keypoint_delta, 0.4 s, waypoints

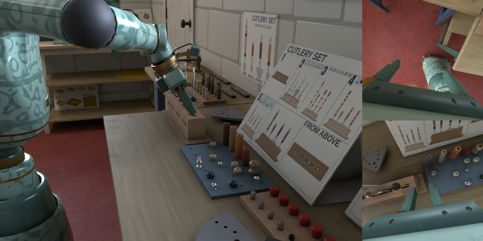R 21 291 941, 45 89 9, 19 1 -98, 31. L -260 213 1431, 0 100 0, 24 0 -97, 110. Base. Camera 402, 0 33 94, 100 1 0

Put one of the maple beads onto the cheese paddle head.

R550556390511496492500498490 L500500500500500500500500500 B500500500
